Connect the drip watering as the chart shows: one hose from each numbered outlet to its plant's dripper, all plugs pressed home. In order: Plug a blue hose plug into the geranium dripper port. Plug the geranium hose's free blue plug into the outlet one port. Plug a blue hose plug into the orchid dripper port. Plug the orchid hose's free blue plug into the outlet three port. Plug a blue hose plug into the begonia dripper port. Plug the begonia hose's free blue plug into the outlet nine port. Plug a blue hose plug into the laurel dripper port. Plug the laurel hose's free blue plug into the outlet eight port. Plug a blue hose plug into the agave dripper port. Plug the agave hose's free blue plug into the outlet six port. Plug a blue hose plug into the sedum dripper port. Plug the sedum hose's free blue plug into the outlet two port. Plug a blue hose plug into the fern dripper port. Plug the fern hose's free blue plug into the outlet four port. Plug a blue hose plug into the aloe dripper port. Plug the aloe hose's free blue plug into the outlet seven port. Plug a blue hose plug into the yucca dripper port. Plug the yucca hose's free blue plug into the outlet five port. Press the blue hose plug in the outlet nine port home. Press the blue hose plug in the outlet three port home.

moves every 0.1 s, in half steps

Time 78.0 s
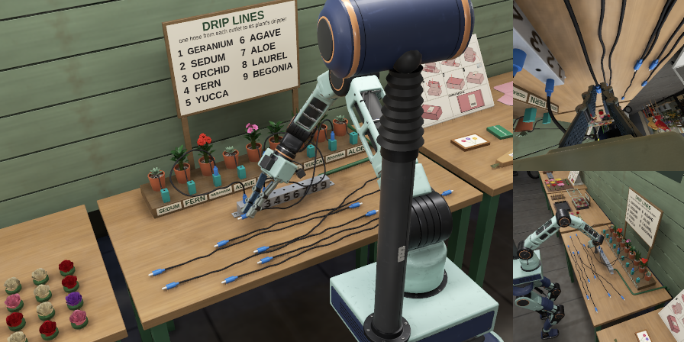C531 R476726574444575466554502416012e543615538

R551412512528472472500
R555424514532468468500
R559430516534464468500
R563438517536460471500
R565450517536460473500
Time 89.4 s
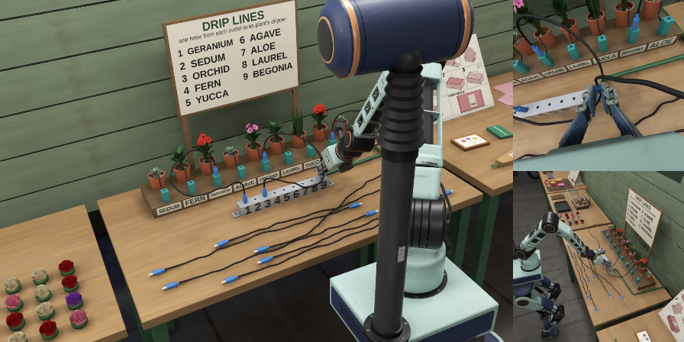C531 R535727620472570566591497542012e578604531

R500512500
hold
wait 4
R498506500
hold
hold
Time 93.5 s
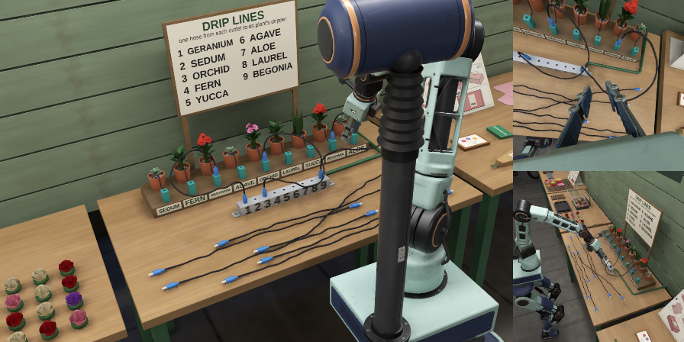C531 R556687608491588546559468574034e583587500

R556470552485466455500
R554484556487466455500
R552500556487466455500
R550514556487466455500
R546532552487466455500
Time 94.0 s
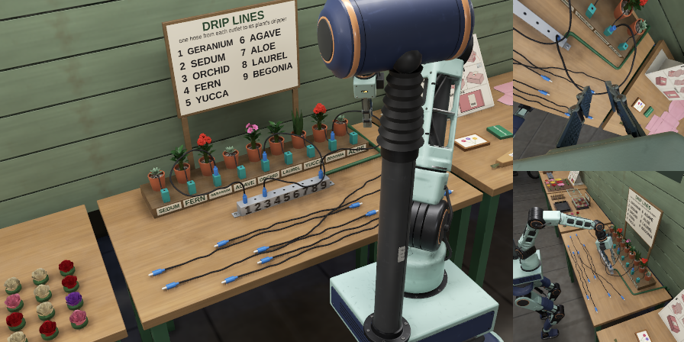C531 R571684623517593534517463592034e584596518

R543548547487466453500
R537560541489466455500
R534572535489466455500
R530580530489466457500e478548555
R526588526487466457500e478552553
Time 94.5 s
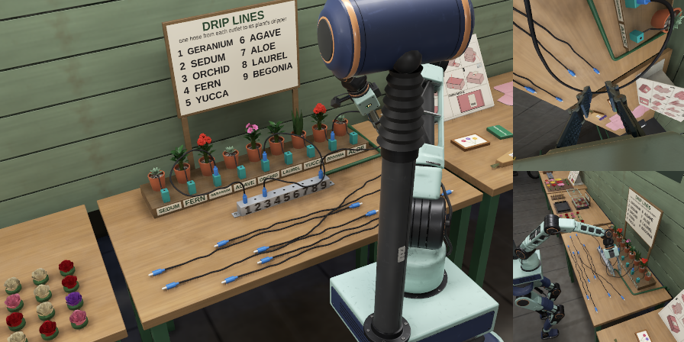C531 R581700634545584532474478594034e579609535

R524596522489468459500e474554550
R523600518491472463500e472556548
R519594513492478471500e477554542
R517586511495484480500e483552537
R515570509499490490500
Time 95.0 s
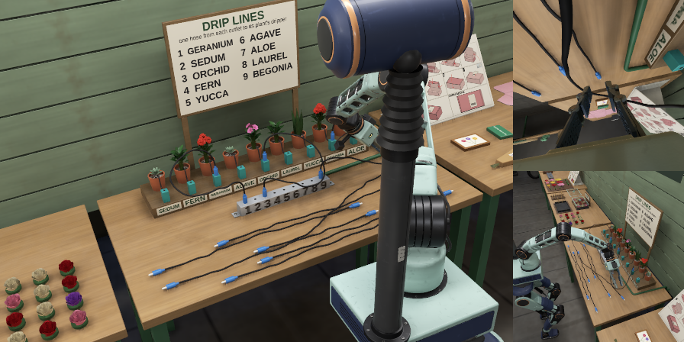C531 R588725639561571537449499586033e573624548

R512554507
R506530504
hold
R500500500500500500500
hold
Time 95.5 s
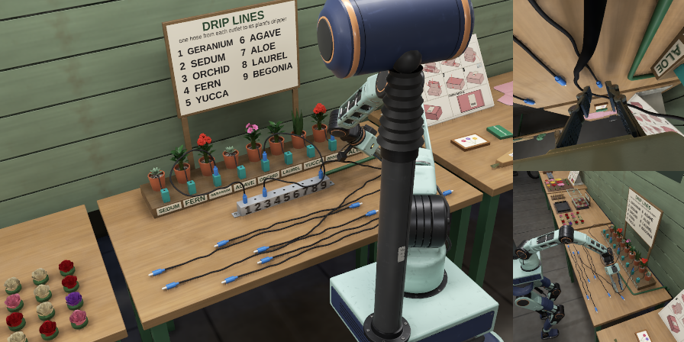C531 R589732640561570538448500585033e572628550

hold
hold
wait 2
R517508509500492500500
R533514518500484500488
R538520523500488500500
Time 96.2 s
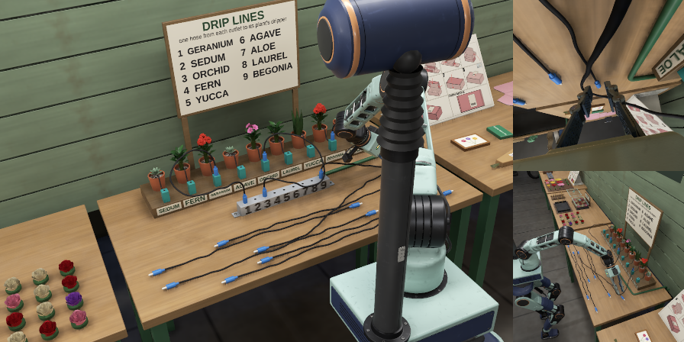C531 R593734642558570542442500581025e575628550

R534520523
R527518518
R521514514
R507510521
R494508526
